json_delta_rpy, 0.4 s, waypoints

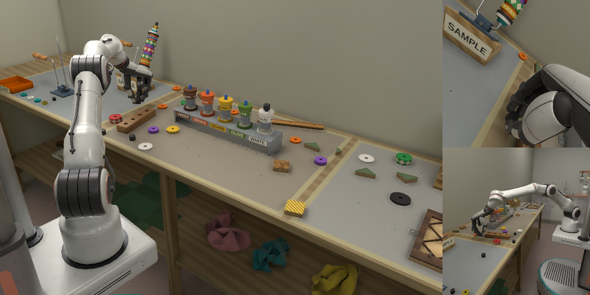R 630 596 861, 0 0 -100, 99 16 0, 13, tips 21 49 176, 34 83 178, 8 84 178, -15 61 79, -31 60 72. Base. Camera -250 -747 1518, 63 59 -50, 69 -73 1

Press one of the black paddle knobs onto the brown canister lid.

{"arm": {"position": {"x": 33.7, "y": -97.2, "z": 92.5}, "rotation": {"roll": 0.1, "pitch": -0.2, "yaw": 3.1}, "grip": 0.00, "thumb": {"thumb_x": 1.3, "thumb_y": 16.7, "thumb_z": -5.1}, "index": {"index_x": -1.7, "index_y": -8.5, "index_z": -2.8}, "middle": {"middle_x": -0.4, "middle_y": -8.5, "middle_z": -3.9}, "ring": {"ring_x": -0.4, "ring_y": 0.5, "ring_z": -0.3}, "little": {"little_x": 0.7, "little_y": -0.1, "little_z": 0.0}}, "base": {"forward": -0.1, "left": 0.1, "turn_left": 0.0}}
